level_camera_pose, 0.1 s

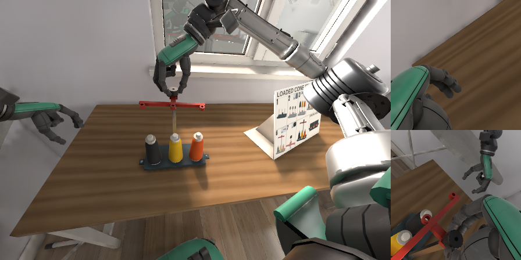R -46 187 355, 0 100 1, -93 0 -36, 21, tips 14 30 124, 23 64 125, 6 66 125, -10 40 63, -21 39 57. L -376 333 297, 22 98 -1, -3 0 -100, 58, tips 15 -10 125, 24 -83 126, 6 -83 126, -10 -40 66, -22 -40 59. Base. Head -28 34. Camera 476, 6 69 72, 100 -9 0
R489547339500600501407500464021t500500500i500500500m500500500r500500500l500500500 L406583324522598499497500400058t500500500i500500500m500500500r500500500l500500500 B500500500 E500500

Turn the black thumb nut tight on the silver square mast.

R489546339500600501401500514006t504524491i498487496m500487496r500500497l501501497 Lt500501500
